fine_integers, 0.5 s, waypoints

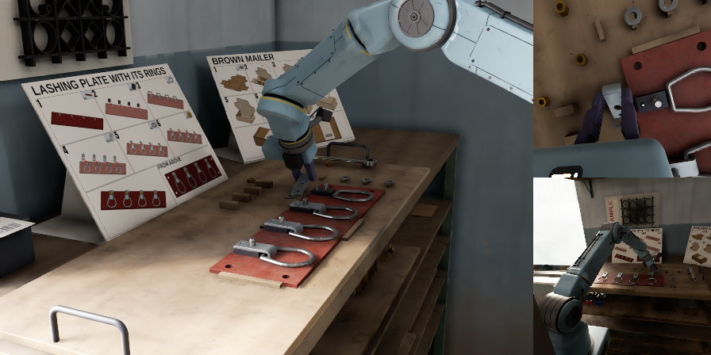R 676 -285 871, -6 -55 -84, -99 10 1, 24. Base. Camera 256 816 1187, 41 -87 -26, -91 -42 -2
67571,-28546,87079,17842,-19677,5227,2397,0,0,0

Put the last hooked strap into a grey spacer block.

67752,-27379,88086,16027,-17697,7350,0,-21,2,-1
